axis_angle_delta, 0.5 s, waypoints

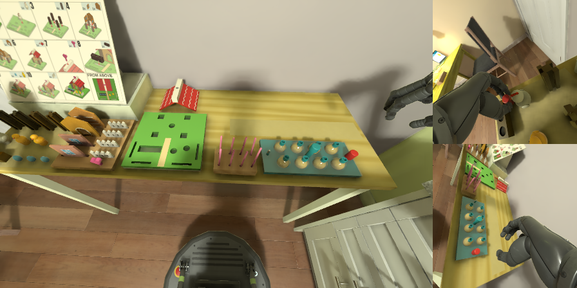R 410 -399 993, 16 -2 -99, 57 82 8, 31, tips 15 24 124, 23 69 125, 6 70 125, -10 40 66, -21 39 60. L 418 749 827, 0 0 -100, 11 -99 0, 15, tips 15 -32 124, 23 -62 125, 6 -62 125, -9 -40 61, -21 -40 55. Base. Camera 164 3 1236, 57 2 -82, 2 -100 0

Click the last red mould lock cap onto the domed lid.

right position: 0.0 0.0 0.0; gripper: 3.1; thumb: 0.0 0.0 0.0; index: 0.0 0.0 0.0; middle: 0.0 0.0 0.0; ring: 0.0 0.0 -0.1; little: 0.0 0.0 0.0
left position: 0.1 -0.5 8.4; rotation: -0.02 0.01 -1.00 2.7; gripper: 0.0; thumb: 0.1 -1.0 -0.3; index: -0.1 0.5 -0.2; middle: 0.0 0.5 -0.2; ring: -0.1 -0.1 -0.4; little: 0.0 -0.1 -0.3
base: 0.0 0.0 0.0
